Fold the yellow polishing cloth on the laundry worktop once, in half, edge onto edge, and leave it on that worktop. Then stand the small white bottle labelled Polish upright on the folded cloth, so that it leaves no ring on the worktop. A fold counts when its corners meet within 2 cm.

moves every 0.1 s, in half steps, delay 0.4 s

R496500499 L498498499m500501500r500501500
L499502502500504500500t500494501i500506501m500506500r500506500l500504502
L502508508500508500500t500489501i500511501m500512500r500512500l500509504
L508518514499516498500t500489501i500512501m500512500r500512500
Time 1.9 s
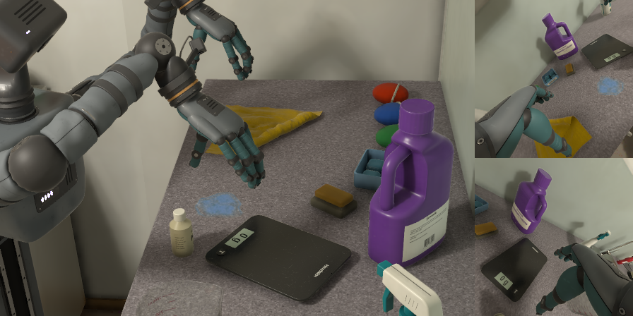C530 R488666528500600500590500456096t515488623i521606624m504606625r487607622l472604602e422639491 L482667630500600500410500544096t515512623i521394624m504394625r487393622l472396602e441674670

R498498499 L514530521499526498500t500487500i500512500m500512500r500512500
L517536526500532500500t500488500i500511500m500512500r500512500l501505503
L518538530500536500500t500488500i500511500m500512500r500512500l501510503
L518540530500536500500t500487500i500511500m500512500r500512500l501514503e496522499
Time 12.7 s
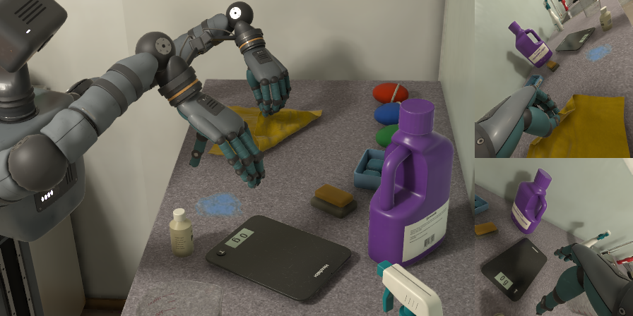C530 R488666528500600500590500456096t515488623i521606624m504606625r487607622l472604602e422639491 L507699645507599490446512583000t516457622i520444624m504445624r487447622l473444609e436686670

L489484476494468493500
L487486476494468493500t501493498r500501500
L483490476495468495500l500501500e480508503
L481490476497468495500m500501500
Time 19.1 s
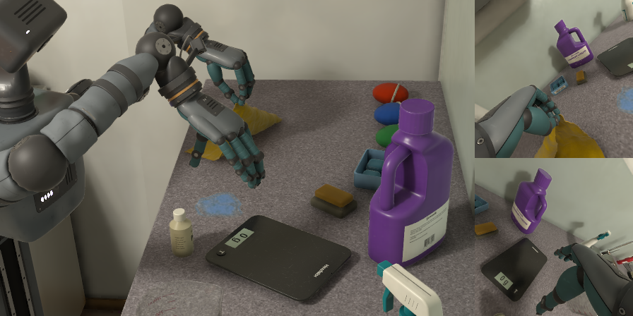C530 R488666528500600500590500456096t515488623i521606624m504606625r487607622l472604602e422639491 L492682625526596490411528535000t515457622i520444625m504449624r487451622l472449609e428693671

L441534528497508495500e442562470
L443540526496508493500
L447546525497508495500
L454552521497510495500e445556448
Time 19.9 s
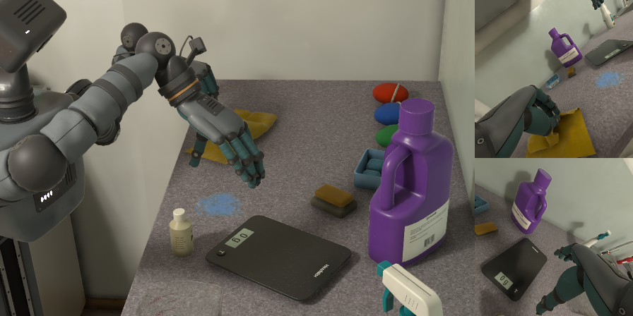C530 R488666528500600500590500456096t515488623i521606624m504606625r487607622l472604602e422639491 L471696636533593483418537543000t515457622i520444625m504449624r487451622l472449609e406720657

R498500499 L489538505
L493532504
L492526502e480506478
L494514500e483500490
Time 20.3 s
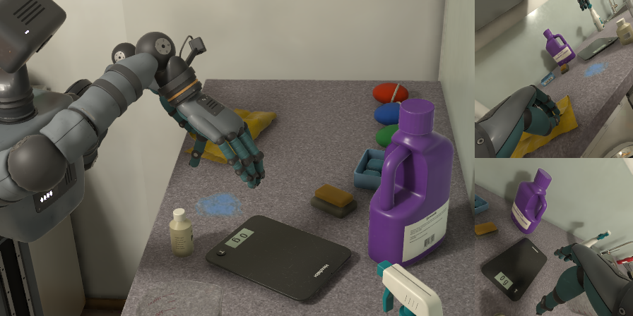C530 R488666528500600500590500456096t515488623i521606624m504606625r487607622l472604602e422639491 L464708639535591480421540546000t515457622i520444625m504449624r487451622l472449609e396727645

L496504499
hold
hold
L497498497
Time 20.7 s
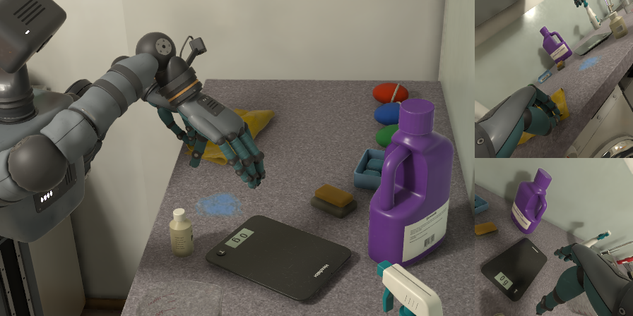C530 R488666528500600500590500456096t515488623i521606624m504606625r487607622l472604602e422639491 L463715639535591479421541546000t515457622i520444625m504449624r487451622l472449609e392729640

L494498493
L492498492
L494498491
L494498493t501497499i500504499m500497501r500496500l500496500
Lt500506501i500497500m500491501r500489500l499493500
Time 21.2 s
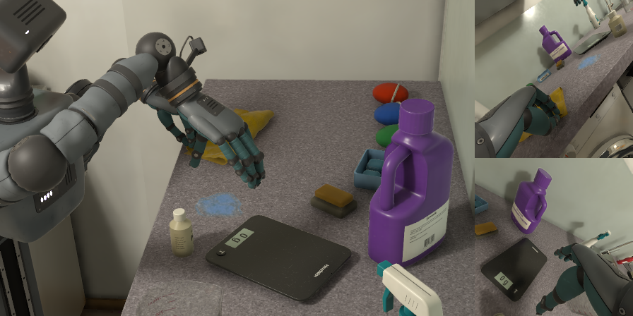C530 R488666528500600500590500456096t515488623i521606624m504606625r487607622l472604602e422639491 L463715639535591480421540546000t515457622i520444625m504449624r487451622l472449609e392729640

Lt500513502i501492500r500485500l500486500
Lt500514502i500491500m500489501r500489500l500489500
Lt500509502r500493500
Lt500506501l501496500
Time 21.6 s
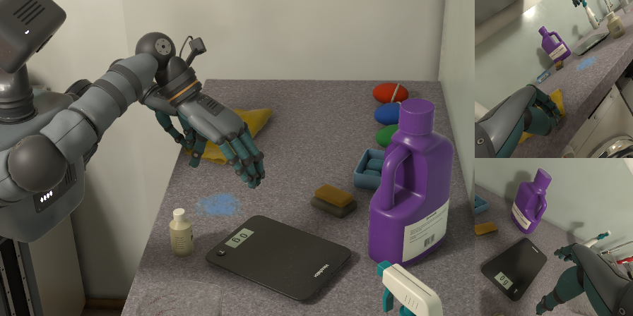C530 R488666528500600500590500456096t515488623i521606624m504606625r487607622l472604602e422639491 L462714638535591480421541546000t515457622i521444625m504448624r487449622l472447609e392729639

L498500501t500506501r500499500
hold
Lt500507501
L498498499
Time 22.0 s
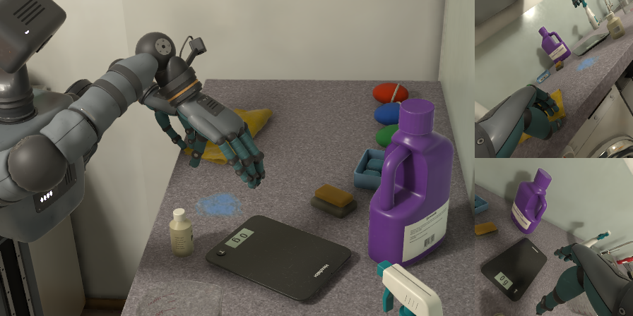C530 R488666527500600500590500456096t515488623i521606624m504606625r487607622l472604602e422639491 L462714638535591480421541546015t515467624i521436625m504437625r487436622l472435609e392729639

L498496499t499507501
L496492499t499507501
L492484502
L493472504t500504500i500497500m500496500r500496500l500496500
L505460509501500502500t500502500i500495500m500495500r500495500l500495500
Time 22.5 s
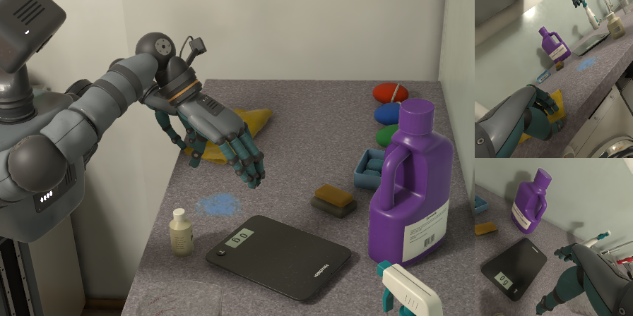C530 R488666528500600500590500456096t515488623i521606624m504606625r487607622l472604602e422639491 L462714638535591480421540546020t515470624i521435625m504435625r487435622l473433610e392729640

L521452517503500505500t501500500
L543454530507500511500
L562462539508500514500
L571476549509502516500
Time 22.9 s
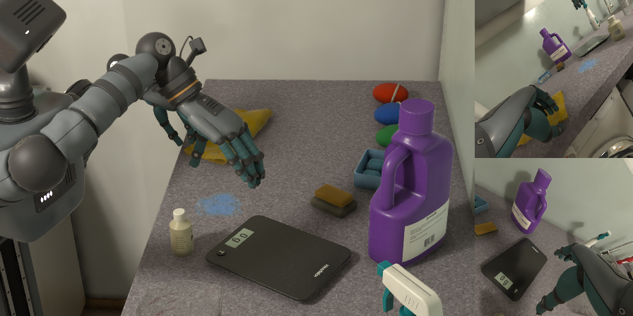C530 R488666528500600500590500456096t515488623i521606624m504606625r487607622l472604602e422639491 L462709639535592480421540546028t515476625i521434625m504434625r487433622l473431610e393725646

L573490557510504516500
L574498561512504513500
L572502560512502513500
L564512555510500514500
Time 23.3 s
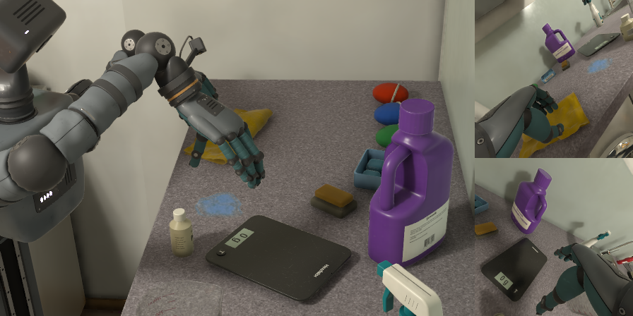C530 R488666528500600500590500456096t515488623i521606624m504606625r487607622l472604602e422639491 L473701646526595484418530548031t515476625i521430625m504430625r487430622l473428610e404712663

L555520550509500512500
L539518537508500508500
L525512524505500505500
L509506512
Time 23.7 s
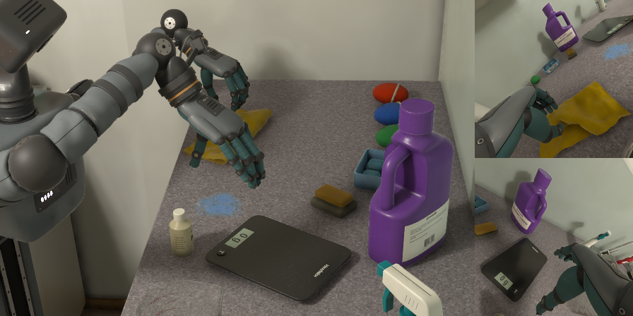C530 R488666528500600500590500456096t515488623i521606624m504606625r487607622l472604602e422639491 L489701659513599491416516552031t515476625i521430625m504430625r487430622l473428610e417699670

hold
hold
hold
L498512501
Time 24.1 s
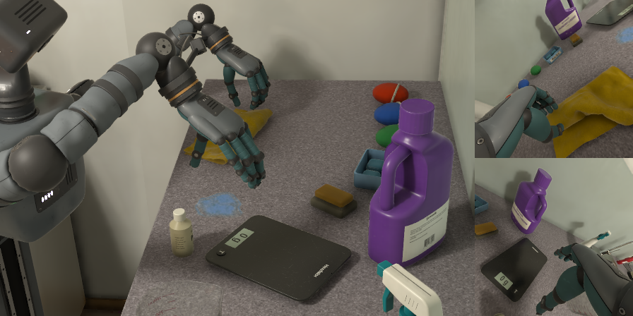C530 R488666528500600500590500456096t515488623i521606624m504606625r487607622l472604602e422639491 L497704667507600495416508553031t515476625i521430625m504430625r487430622l473428610e423695671

L500528500
L499534498
L498532499
L496528499
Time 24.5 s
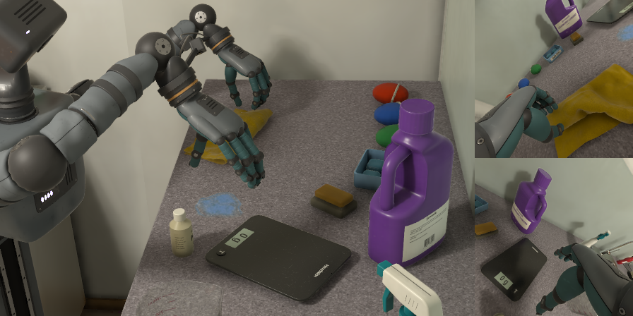C530 R488666527500600500590500456096t515488623i521606624m504606625r487607622l472604602e422639491 L497705667507600495416509553031t515476625i521430625m504430625r487430622l473428610e422696671

L496522499
L498512499
hold
hold
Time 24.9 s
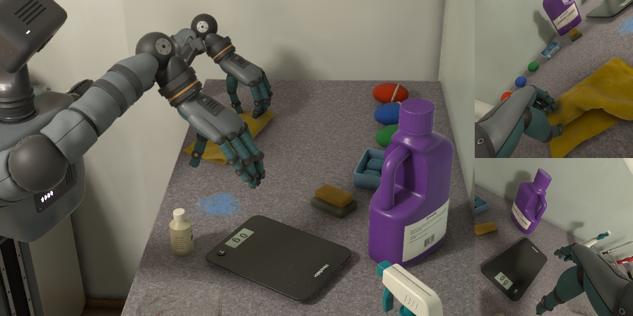C530 R488666528500600500590500456096t515488623i521606624m504606625r487607622l472604602e422639491 L497712667507600495416509553031t515476625i521430625m504430625r487430622l473428610e420699670

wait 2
L492498502e494496502
L489500505502500499500e492494502
L492502502505500505500
L498502499506500509500
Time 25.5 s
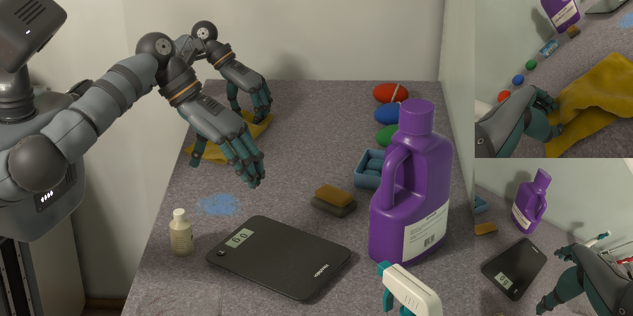C530 R488666528500600500590500456096t515488623i521606624m504606625r487607622l472604602e422639491 L497715667507600495416509553031t515476625i521430625m504430625r487430622l473428610e419700670

L499502498504500507500
hold
hold
Lt500496500i500502500m500503500r500503500l500502500
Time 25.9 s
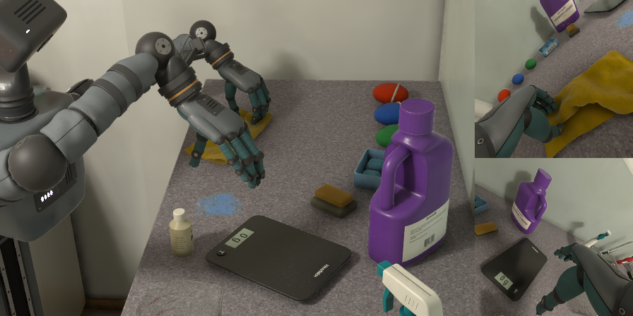C530 R488666528500600500590500456096t515488623i521606624m504606625r487607622l472604602e422639491 L496715668505600498416505553031t515476625i521430625m504430625r487430622l473428610e419698671

Lt500493500i500504500m500505500r500505500l500504500
Lr500505500l500505500
Lt500494500i500504500m500505500r500505500l500505500
Lt500495500i500504500m500505500r500505500l500505500
Lt500495500i500504500m500505500r500505500l500506500
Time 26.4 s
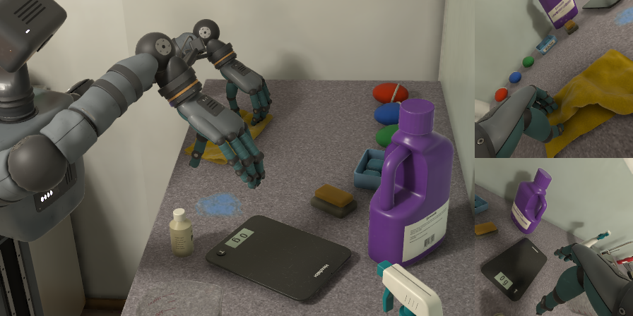C530 R488666527500600500590500456096t515488623i521606624m504606625r487607622l472604602e422639491 L496715668503600499415503553030t515475625i521431625m504431625r487431622l473428610e419697671

Lt500495500i500504500m500505500r500505500l500506500
Lt500494500i500504500m500505500r500505500l500506500
Lt500494500i500504500m500505500r500505500l500506500
Lt500494499i501504500m500505500r500506500l500506500
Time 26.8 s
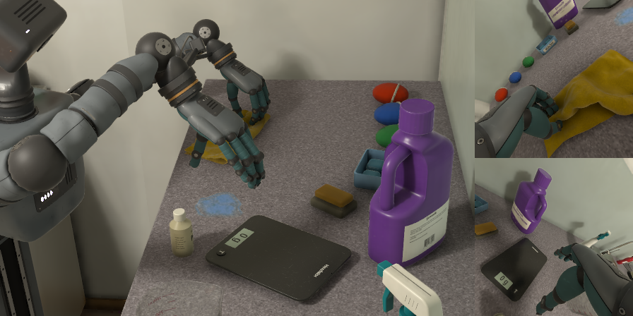C530 R488666527500600500590500456096t515488623i521606624m504606625r487607622l472604602e422639491 L496715668503600499415503553017t515468625i521435625m504437625r487437622l473435610e419697671

Lt500493500i501505500m500505500r500506500l500506500
Lt500493499i500505500m500506499r500506500l500506500
Li500505500m500506499r500506500l500506499
Lt500496499i500506500m500506499
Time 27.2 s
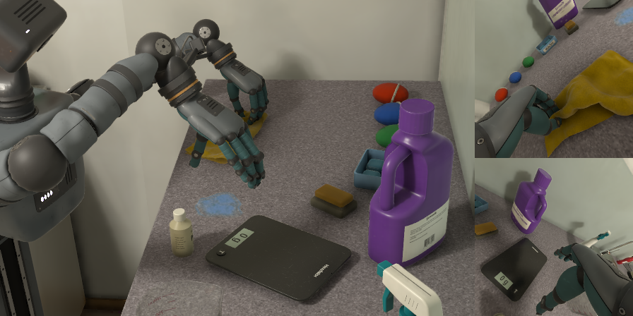C530 R488666528500600500590500456096t515488623i521606624m504606625r487607622l472604602e422639491 L496715668503600499415503553005t515462625i520441625m504443626r487444622l472443610e419697671

Lt500497499i500507499m500501499
Li500508498
Lt500491497i499505498m500503498
Lt501486495i499507497m500505498
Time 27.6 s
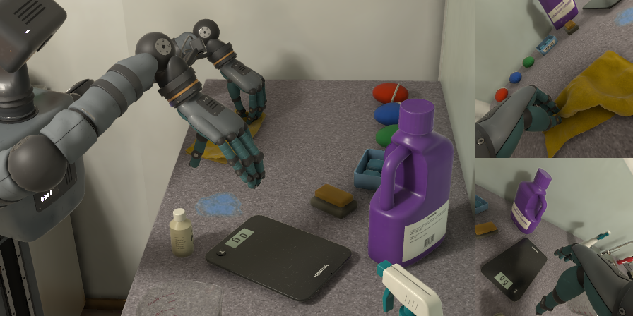C530 R488666527500600500590500456096t515488623i521606624m504606625r487607622l472604602e422639491 L496715668503600499415503553001t515460626i521444626m504446626r487451622l472450609e419697671

Lt501480493i499510496m500507498
Lt502479493
L498500499
L500486500501500502500
L504472499
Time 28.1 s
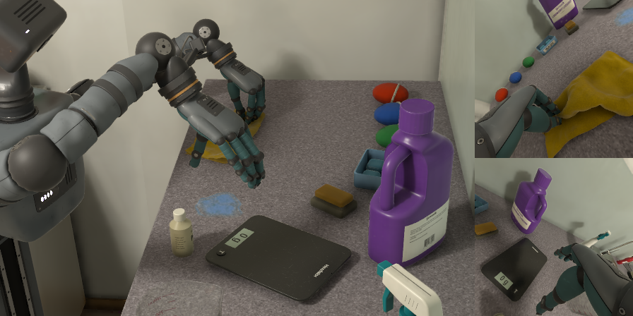C530 R488666528500600500590500456096t515488623i521606624m504606625r487607622l472604602e422639491 L496715668503600498415503553000t515461626i522446626m504447626r487453622l472451609e419697671

L515454496503500503500
L524446496505500505500
L524452496505500505500
L520466497503500505500
L510480497
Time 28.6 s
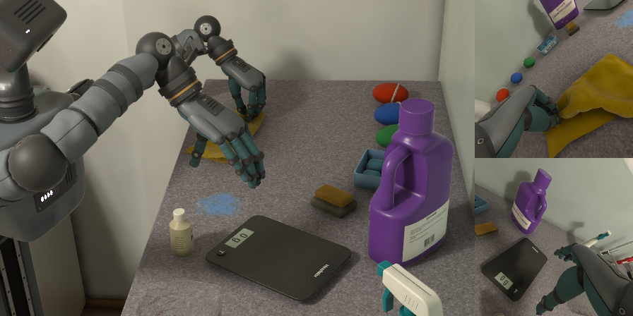C530 R488666528500600500590500456096t515488623i521606624m504606625r487607622l472604602e422639491 L497711668501600499415502553000t515460626i522446626m503447626r487453622l472451609e423694672

hold
hold
hold
hold
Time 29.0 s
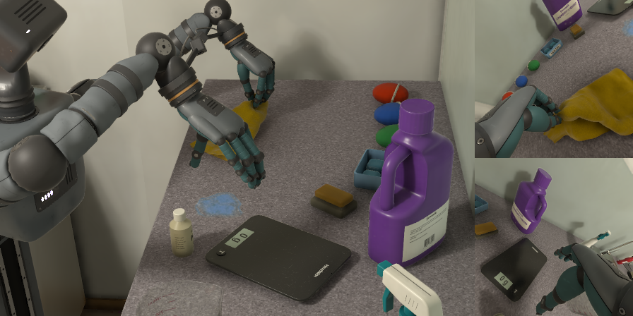C530 R488666527500600500590500456096t515488623i521606624m504606625r487607622l472604602e422639491 L502702667497600502415497553000t515460626i522446626m503447626r487453622l472451609e431687672

hold
L499510498499500498500
L503520495497500497500
L505528495496500493500
L505534495496500493500
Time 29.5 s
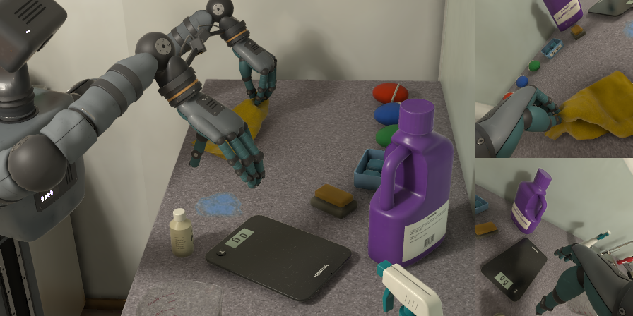C530 R488666528500600500590500456096t515488623i521606624m504606625r487607622l472604602e422639491 L502702667497600502415497553000t515460626i522446626m503447626r487453622l472451609e431688672

L501534496
L499528496
L498524499
L499520498t501481493l500499500
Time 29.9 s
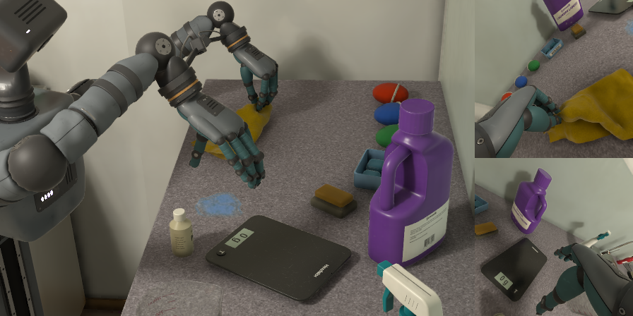C530 R488666528500600500590500456096t515488623i521606624m504606625r487607622l472604602e422639491 L504707666501600500415501553000t515460626i522446626m503447626r487453622l472451609e428691672

L498510499t501489496i499505498m501501498r500495500l499495501e494498502
Lt500503498i499493500m501491499r500490500l499486501
Lt500513498i499488499m501489498r499481500l500479501
L498498499t500516499i499483500m500487499r500486500l501483500
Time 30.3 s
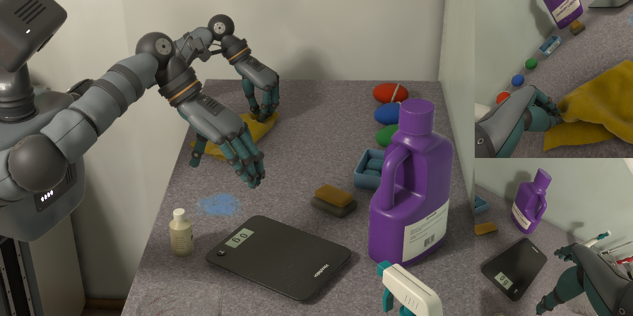C530 R488666528500600500590500456096t515488623i521606624m504606625r487607622l472604602e422639491 L504714666501600499415502553000t515460626i522446626m503447626r487453622l472451609e426693671

Li500490499m500490500r501492499l501491499
Lt500506501m500494501r501494500l501497499
Lt500501500
L498496499
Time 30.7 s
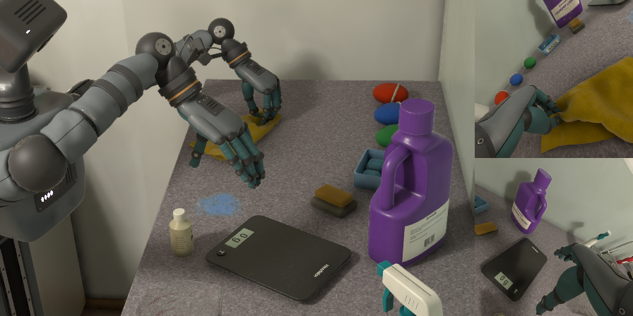C530 R488666528500600500590500456096t515488623i521606624m504606625r487607622l472604602e422639491 L504715666502600499415502553013t515466624i521438626m504439625r487440622l471435610e426693672

L498486499
L498474499
L506462500m500501500
L519454501
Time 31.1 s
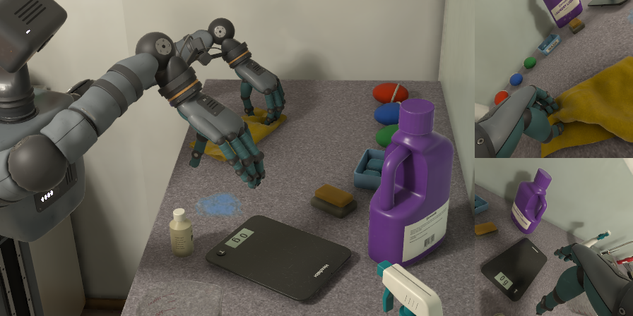C530 R488666528500600500590500456096t515488623i521606624m504606625r487607622l472604602e422639491 L504715666501600499415502553029t515475624i521431625m504431625r488432622l472430609e426692672

L536460505
L548470508
L541480506
L528486503
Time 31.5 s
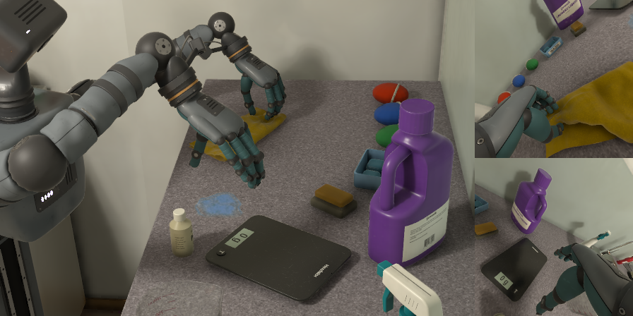C530 R488666528500600500590500456096t515488623i521606624m504606625r487607622l472604602e422639491 L506708666502600499415502553029t515475624i521431625m504431625r488431622l473429609e430689672

L513492501
hold
L496498499
hold
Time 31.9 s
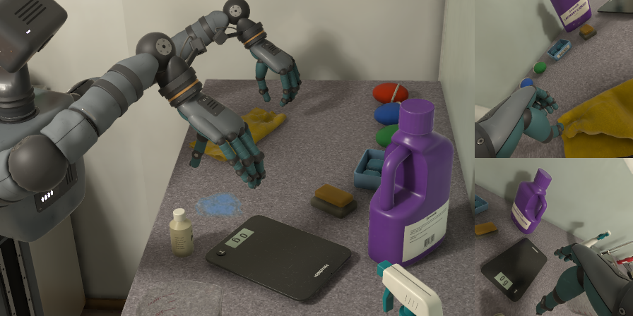C530 R488666528500600500590500456096t515488623i521606624m504606625r487607622l472604602e422639491 L515703667501600499415501553029t515475624i521431625m504432625r488431622l473429609e438682670

L494500500t500501500m500499500r500499500l500499500
L481504499499506496500
L467510501497514495500
L452520500494518493500l500499500
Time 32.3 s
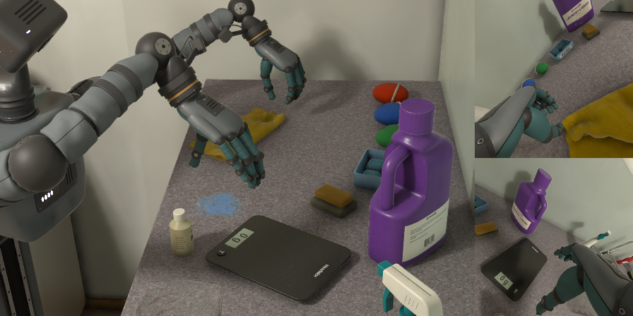C530 R488666528500600500590500456096t515488623i521606624m504606625r487607622l472604602e421639491 L516702668501600499415502553029t515475624i521431625m504432625r488431622l473429609e439681670

L446530500494520493500
L461536502497514497500e468522504
L482536503
L494530502
